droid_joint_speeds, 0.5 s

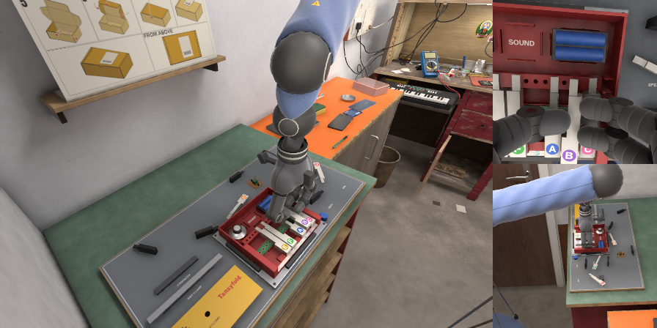R joints 107 27 -126 114 -62 4 -71, 665 -129 56, -3 -5 -100, -44 -90 6, 6, tips 0 -16 159, 15 13 160, -15 13 159. Torso joints 705. Camera 629 293 524, 25 -75 -60, -96 -29 -4

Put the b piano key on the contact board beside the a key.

[-0.02, 0.00, 0.00, -0.01, 0.01, -0.02, 0.00, 1.00, 0.000, 0.000, 0.000, 0.000, 0.000, 0.000, 0.000, 0.000, 0.000, 0.000]
